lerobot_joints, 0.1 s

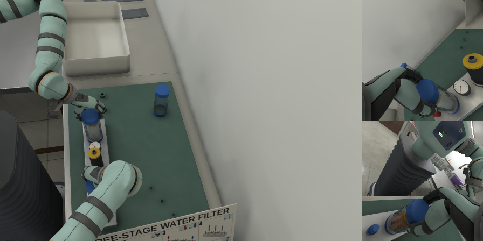R joints 69 64 -68 96 153 -96 -60, 403 -196 188, 0 1 -100, -64 77 1, 53, tips 13 6 105, 17 73 105, 3 72 106. L joints 95 43 -95 126 81 -98 145, 403 53 188, -1 -1 -100, -100 -7 1, 53, tips 13 -6 104, 18 -72 105, 3 -72 106. Torso joints 339. Base. Camera 462 -525 985, 25 53 -81, 96 -24 14
{"right_j1.pos": 68.6, "right_j2.pos": 63.6, "right_j3.pos": -68.2, "right_j4.pos": 96.4, "right_j5.pos": 153.1, "right_j6.pos": -96.2, "right_j7.pos": -59.5, "right_grip.pos": 66, "right_thumb_x.pos": 12.9, "right_thumb_y.pos": 6.1, "right_thumb_z.pos": 104.6, "right_index_x.pos": 17.3, "right_index_y.pos": 72.6, "right_index_z.pos": 105.3, "right_middle_x.pos": 3.2, "right_middle_y.pos": 71.5, "right_middle_z.pos": 105.7, "left_j1.pos": 95.3, "left_j2.pos": 43.0, "left_j3.pos": -94.9, "left_j4.pos": 126.0, "left_j5.pos": 81.0, "left_j6.pos": -98.0, "left_j7.pos": 145.2, "left_grip.pos": 66, "left_thumb_x.pos": 12.6, "left_thumb_y.pos": -6.0, "left_thumb_z.pos": 104.4, "left_index_x.pos": 18.1, "left_index_y.pos": -71.9, "left_index_z.pos": 105.4, "left_middle_x.pos": 3.1, "left_middle_y.pos": -71.8, "left_middle_z.pos": 105.5, "t1.pos": 339.5, "forward.pos": 0.0, "left.pos": 0.0, "turn_left.pos": 0.0}

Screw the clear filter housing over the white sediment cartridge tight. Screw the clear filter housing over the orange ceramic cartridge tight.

{"right_j1.pos": 69.2, "right_j2.pos": 62.9, "right_j3.pos": -68.6, "right_j4.pos": 96.0, "right_j5.pos": 153.4, "right_j6.pos": -98.4, "right_j7.pos": -60.1, "right_grip.pos": 47, "right_thumb_x.pos": 12.7, "right_thumb_y.pos": 8.9, "right_thumb_z.pos": 104.6, "right_index_x.pos": 17.3, "right_index_y.pos": 69.8, "right_index_z.pos": 105.3, "right_middle_x.pos": 3.2, "right_middle_y.pos": 70.2, "right_middle_z.pos": 104.7, "left_j1.pos": 96.5, "left_j2.pos": 41.5, "left_j3.pos": -95.6, "left_j4.pos": 125.4, "left_j5.pos": 83.5, "left_j6.pos": -100.4, "left_j7.pos": 149.3, "left_grip.pos": 48, "left_thumb_x.pos": 13.0, "left_thumb_y.pos": -9.5, "left_thumb_z.pos": 104.4, "left_index_x.pos": 17.5, "left_index_y.pos": -70.9, "left_index_z.pos": 105.4, "left_middle_x.pos": 3.7, "left_middle_y.pos": -71.0, "left_middle_z.pos": 105.0, "t1.pos": 339.7, "forward.pos": 0.0, "left.pos": -0.1, "turn_left.pos": 0.0}
